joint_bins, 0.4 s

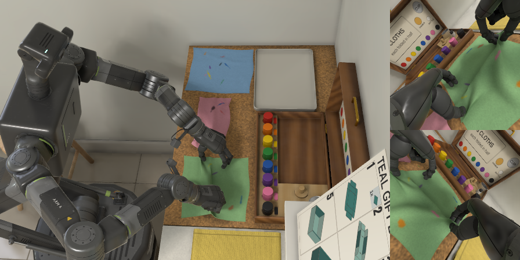R joints 105 50 -106 105 -117 48 -135, 569 -179 33, 1 0 -100, 92 38 1, 0, tips 16 40 122, 24 55 124, 6 55 124, -10 43 56, -22 42 51. L joints 62 16 -53 99 27 -86 41, 566 10 19, 2 -1 -100, -96 29 -2, 59, tips 15 -7 124, 24 -81 125, 7 -81 125, -10 -40 66, -21 -40 59. Torso joints 173. Base. Camera 714 -1015 1433, -12 63 -77, 99 10 -8

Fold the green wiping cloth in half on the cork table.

134 130 131 130 138 133 123 0 128 128 128 128 128 128 128 128 128 128 128 128 128 128 128 129 128 129 130 129 125 128 144 128 123 128 128 128 128 128 128 128 128 128 128 128 128 128 128 128 128 128
